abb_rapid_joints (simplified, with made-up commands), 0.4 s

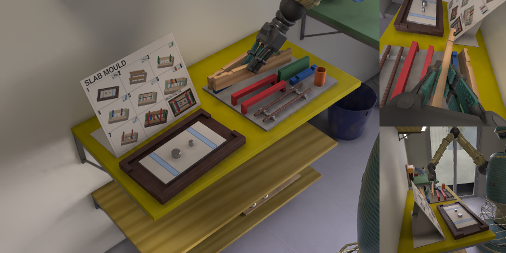R joints 151 28 3 113 34 -33 71, 725 -224 102, 26 64 -73, 93 -38 0, 15. Torso joints 403. Base. Camera -64 958 1141, 50 -54 -68, -77 -63 -7
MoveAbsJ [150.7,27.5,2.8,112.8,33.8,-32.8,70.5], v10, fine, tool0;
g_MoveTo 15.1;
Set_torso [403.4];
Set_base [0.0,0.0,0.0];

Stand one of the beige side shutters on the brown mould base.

MoveAbsJ [153.8,22.4,7.1,115.1,36.0,-33.1,74.1], v300, fine, tool0;
g_MoveTo 0.3;
Set_base [-0.1,0.0,0.0];
